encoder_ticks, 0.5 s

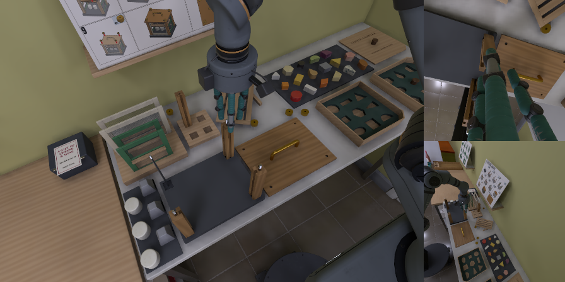R joints 27 -52 27 104 -13 56 -52, 531 87 201, 1 3 -100, 87 -49 -1, 42. Torso joints 855. Base. Camera 192 273 670, 53 -19 -82, -46 -89 -9
2360,1458,2356,3229,1900,2685,1453,42,855,0,0,2048

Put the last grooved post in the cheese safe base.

2301,1565,2370,3111,1946,2770,1767,42,855,0,0,2048
